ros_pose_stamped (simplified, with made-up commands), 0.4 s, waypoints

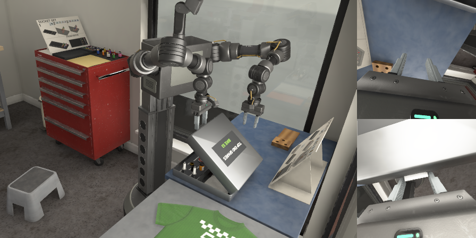R 389 -120 236, 6 2 -100, 27 -96 0, 60. L 438 217 163, 1 0 -100, -96 -27 -1, 50. Base. Camera 1278 -1064 916, -66 60 -45, 64 76 7
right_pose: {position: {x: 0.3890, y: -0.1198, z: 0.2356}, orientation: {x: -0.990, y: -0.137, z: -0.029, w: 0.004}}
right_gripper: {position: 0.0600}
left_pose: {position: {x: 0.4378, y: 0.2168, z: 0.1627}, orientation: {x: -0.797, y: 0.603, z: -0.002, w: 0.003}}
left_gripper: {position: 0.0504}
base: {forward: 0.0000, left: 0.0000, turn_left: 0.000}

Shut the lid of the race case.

right_pose: {position: {x: 0.3544, y: -0.1300, z: 0.1456}, orientation: {x: -0.990, y: -0.137, z: -0.022, w: 0.004}}
right_gripper: {position: 0.0547}
left_pose: {position: {x: 0.4381, y: 0.2175, z: 0.1610}, orientation: {x: -0.797, y: 0.603, z: -0.001, w: 0.002}}
